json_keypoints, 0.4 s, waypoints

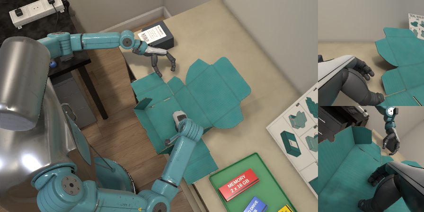R 509 -70 17, 0 1 -100, 24 97 1, 48, tips 16 15 124, 21 78 125, 4 77 125. L 583 192 39, 1 -72 -69, -100 -2 0, 48, tips 16 -15 125, 21 -78 125, 4 -78 125. Base. Camera 267 -524 1209, 16 44 -89, 90 -44 -6
{"right": {"points": [508.4, -70.2, 137.1, 500.6, -102.5, 16.9, 517.2, -36.6, 17.3], "thumb": [15.6, 14.5, 124.0], "index": [21.4, 78.0, 125.2], "middle": [4.1, 77.1, 125.0]}, "left": {"points": [581.3, 279.2, 121.8, 549.1, 191.7, 39.0, 616.9, 193.2, 38.8], "thumb": [15.9, -15.2, 124.8], "index": [21.3, -78.1, 125.5], "middle": [3.7, -77.9, 125.0]}, "base": [0.0, 0.0, 0.000]}

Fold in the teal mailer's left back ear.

{"right": {"points": [507.8, -72.3, 125.5, 499.9, -103.2, 5.4, 515.7, -40.5, 5.7], "thumb": [15.7, 18.4, 124.1], "index": [20.6, 76.9, 125.5], "middle": [4.1, 76.8, 125.0]}, "left": {"points": [591.3, 261.6, 101.5, 560.6, 169.1, 23.8, 628.0, 171.1, 24.0], "thumb": [17.0, -16.2, 125.0], "index": [20.9, -78.7, 124.9], "middle": [4.6, -77.8, 125.7]}, "base": [-0.1, -0.1, 0.000]}
